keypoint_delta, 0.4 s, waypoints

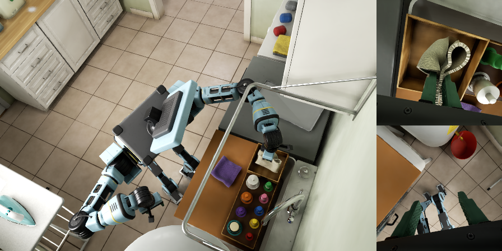R -392 1430 343, 1 100 0, -88 1 -47, 66. L 188 1456 584, -1 100 -3, -40 -3 -91, 11. Base. Camera 1596, -14 87 48, 99 16 0

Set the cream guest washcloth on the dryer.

R500500500 L500483495510502523509497514 B500500500
